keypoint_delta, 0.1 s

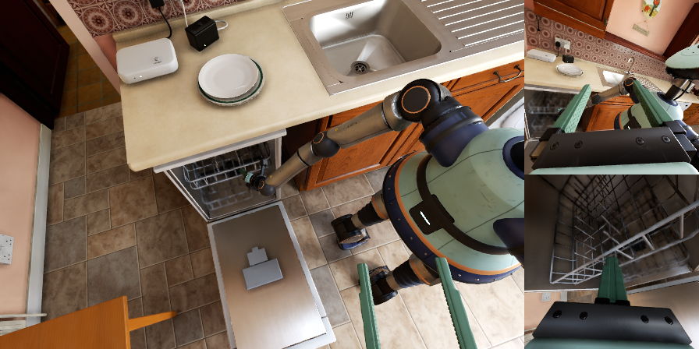R -152 1078 548, -51 59 62, 75 66 0, 0. L 157 373 40, 2 7 100, 90 -43 1, 80. Camera 1148, -5 90 44, 100 6 0

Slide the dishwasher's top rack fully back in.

R498500507497497499504503499 L500500500
